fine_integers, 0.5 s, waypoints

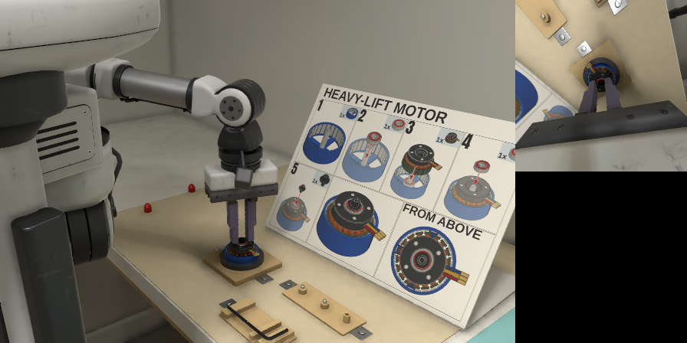R 542 -36 920, 0 0 -100, -81 58 0, 16. Base. Camera -76 -526 1332, 75 56 -36, 59 -80 0
54167,-3590,92032,-14324,27934,-34,1568,0,0,0

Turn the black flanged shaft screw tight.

54154,-3608,92043,-14276,27961,-51,0,-4,-1,0
